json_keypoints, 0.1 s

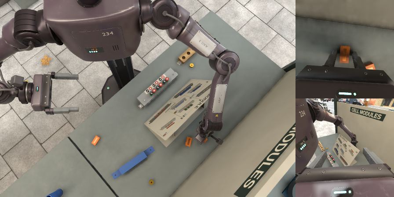R 306 -102 1369, 3 95 -33, 99 3 16, 110. L 503 447 838, 20 16 -97, 62 -79 0, 46. Base. Camera 515 117 1976, -25 3 -97, 13 99 0
{"right": {"points": [302.7, -215.7, 1408.2, 241.8, -103.9, 1359.0, 370.2, -100.6, 1379.3]}, "left": {"points": [478.4, 427.4, 954.0, 523.3, 420.8, 838.1, 482.4, 473.2, 838.3]}, "base": [0.0, 0.0, 0.000]}

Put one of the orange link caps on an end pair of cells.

{"right": {"points": [302.7, -215.6, 1408.0, 241.9, -103.8, 1358.8, 370.2, -100.6, 1379.4]}, "left": {"points": [478.2, 428.0, 953.5, 510.8, 437.1, 837.6, 494.6, 458.0, 837.7]}, "base": [0.0, 0.1, 0.000]}
